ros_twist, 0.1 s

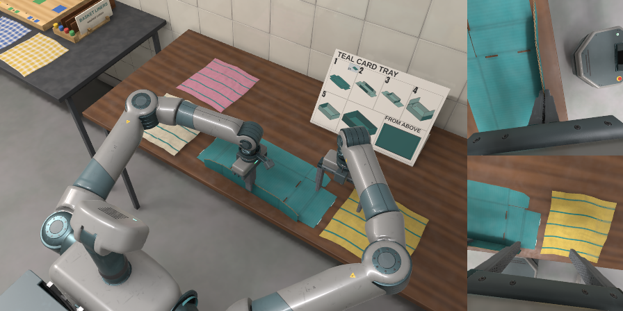R 657 -291 146, -1 0 -100, 0 -100 0, 128. L 604 2 38, 0 0 -100, -100 5 0, 2. Base. Camera -120 -497 1257, 51 39 -77, 58 -81 -4

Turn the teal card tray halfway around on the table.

right_twist: {linear: {x: 0.000, y: 0.000, z: 0.000}, angular: {x: 0.00, y: 0.00, z: 0.00}}
right_gripper: {position: 0.128}
left_twist: {linear: {x: 0.000, y: -0.001, z: 0.000}, angular: {x: 0.06, y: -0.03, z: 0.00}}
left_gripper: {position: 0.003}
cmd_vel: {linear: {x: 0.000, y: 0.000}, angular: {z: 0.00}}
